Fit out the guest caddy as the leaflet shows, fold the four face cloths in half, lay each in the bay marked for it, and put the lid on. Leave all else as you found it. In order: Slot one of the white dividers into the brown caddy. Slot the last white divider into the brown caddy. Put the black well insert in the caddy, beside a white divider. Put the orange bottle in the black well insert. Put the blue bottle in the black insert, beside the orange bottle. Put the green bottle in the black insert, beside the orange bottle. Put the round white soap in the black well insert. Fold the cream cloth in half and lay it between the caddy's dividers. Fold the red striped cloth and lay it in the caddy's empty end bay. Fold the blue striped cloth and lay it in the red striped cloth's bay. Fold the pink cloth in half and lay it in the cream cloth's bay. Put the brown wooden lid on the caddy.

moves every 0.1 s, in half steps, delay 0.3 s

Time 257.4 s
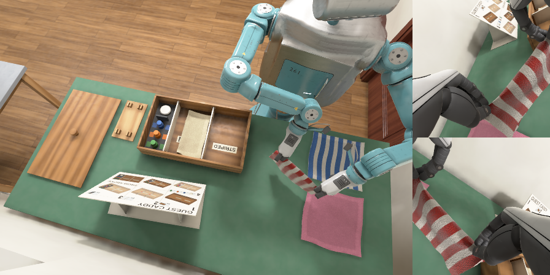C568 R568722314499600497438497421001t513540623i517557625m505556624e519663367 L599722280498600498585503553000t518456621i520441624m505443624e686694319

R545492534500520500500e549496485 L518494520500518500500
R542492533500518500500m500492496 L518494520500518500500
R540494533500516500500 L517494518500518500500
R537494527502514499500 L515494514502516499500
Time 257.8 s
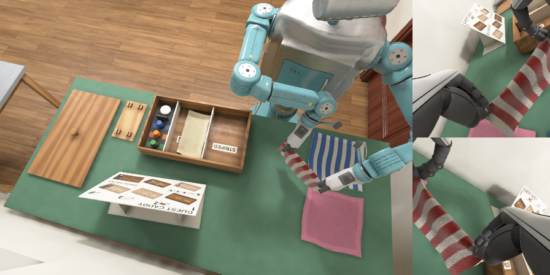C568 R577720322498600498428497430001t512540623i517557625m505556624e528664364 L603720284498600499591502541000t518456621i520441624m505443624e690692321

R532496523502514499500i503481492 L512496514502514499500
R524496518501510502500e532496495 L510496510500510500500
R517498513501508502500e524490498 L507496508500508500500
R509498508t504527487e513490499
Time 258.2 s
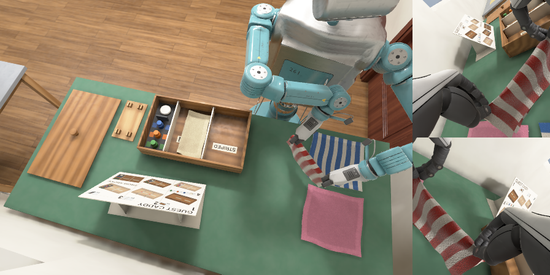C568 R586719329499600498421498439001t512540623i517557625m504556624e536665362 L607719288498600499596503529000t518456621i519441624m505444624e694691322

hold
R500500500m500491496
L500500500
hold
